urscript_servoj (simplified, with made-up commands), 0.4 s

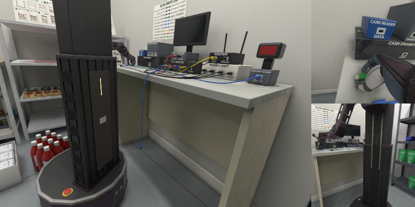R joints 15 10 102 84 -27 -44 59, 68 -642 863, 29 -44 -85, -84 -55 0, 20, tips 13 17 104, 13 61 105, 5 38 59, -8 34 52, -18 33 48. Torso joints 815. Base. Camera -684 530 939, 36 -88 -31, -92 -40 6
servoj([0.2634, 0.1779, 1.7840, 1.4585, -0.4665, -0.7606, 1.0364])
rq_move(192)
set_thumb([0.013, 0.017, 0.104])
set_index([0.013, 0.061, 0.105])
set_middle([0.005, 0.038, 0.059])
set_ring([-0.008, 0.034, 0.052])
set_little([-0.018, 0.033, 0.048])
set_torso([0.815])
set_base([0.000, 0.000, 0.0000])

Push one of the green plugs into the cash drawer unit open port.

servoj([0.0391, 0.1443, 1.6833, 1.4915, -0.0597, -0.8012, 0.8127])
rq_move(195)
set_index([0.012, 0.061, 0.105])
set_middle([0.005, 0.037, 0.062])
set_ring([-0.008, 0.034, 0.055])
set_little([-0.018, 0.033, 0.049])
